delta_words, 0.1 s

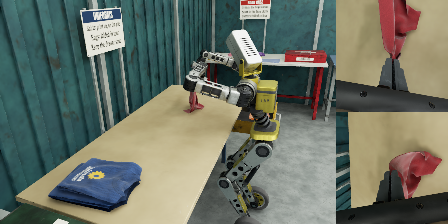R 171 563 2112, -46 89 0, 88 46 13, 2. L 170 586 1877, -20 87 45, 88 36 -31, 2. Base. Camera 1620, -2 37 93, 100 5 0

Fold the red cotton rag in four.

R left 2 up 13 near 16 tipnear 3 cw 2 tipleft 2 close 2 L left 15 up 16 near 17 tipaway 1 cw 1 tipleft 2 B500500500
